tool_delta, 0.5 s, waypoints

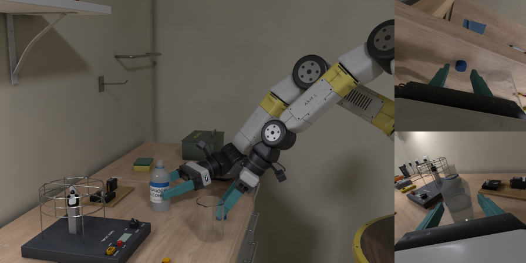R -109 431 1217, -86 26 -44, -45 0 89, 88. L 69 462 1148, -57 82 6, -11 0 -99, 55. Camera 491, 0 21 98, 100 0 0

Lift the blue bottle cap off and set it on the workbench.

R520499390500500500500 L471500395500500500500
